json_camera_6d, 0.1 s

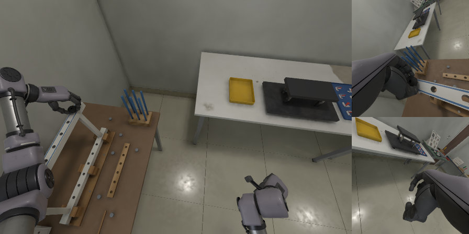R 366 294 660, 0 50 87, 85 -45 26, 17, tips 15 24 109, 23 69 110, 5 44 74, -11 40 66, -27 37 60. L -447 -34 668, 0 49 87, -82 49 -28, 27, tips 16 -25 124, 22 -66 125, 5 -67 125, -12 -42 56, -28 -40 51. Base. Head -6 60. Camera 923, 0 -50 -87
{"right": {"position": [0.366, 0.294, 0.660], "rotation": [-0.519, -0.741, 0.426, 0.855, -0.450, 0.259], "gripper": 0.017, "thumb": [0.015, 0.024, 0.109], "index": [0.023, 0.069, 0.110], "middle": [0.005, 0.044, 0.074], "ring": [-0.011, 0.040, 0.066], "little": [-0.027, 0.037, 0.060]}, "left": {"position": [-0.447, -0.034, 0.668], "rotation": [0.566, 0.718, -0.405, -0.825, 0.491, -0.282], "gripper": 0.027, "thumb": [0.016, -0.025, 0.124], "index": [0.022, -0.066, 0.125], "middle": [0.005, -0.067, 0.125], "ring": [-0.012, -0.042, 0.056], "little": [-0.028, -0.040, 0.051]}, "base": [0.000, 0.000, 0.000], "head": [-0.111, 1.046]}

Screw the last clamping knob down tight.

{"right": {"position": [0.366, 0.293, 0.660], "rotation": [-0.519, -0.741, 0.426, 0.855, -0.449, 0.259], "gripper": 0.017, "thumb": [0.015, 0.024, 0.109], "index": [0.023, 0.068, 0.110], "middle": [0.005, 0.044, 0.074], "ring": [-0.011, 0.040, 0.066], "little": [-0.027, 0.037, 0.060]}, "left": {"position": [-0.446, -0.034, 0.668], "rotation": [0.510, 0.747, -0.426, -0.860, 0.446, -0.248], "gripper": 0.027, "thumb": [0.015, -0.026, 0.124], "index": [0.022, -0.067, 0.125], "middle": [0.005, -0.068, 0.125], "ring": [-0.012, -0.042, 0.056], "little": [-0.028, -0.039, 0.052]}, "base": [0.000, 0.000, 0.000], "head": [-0.111, 1.046]}
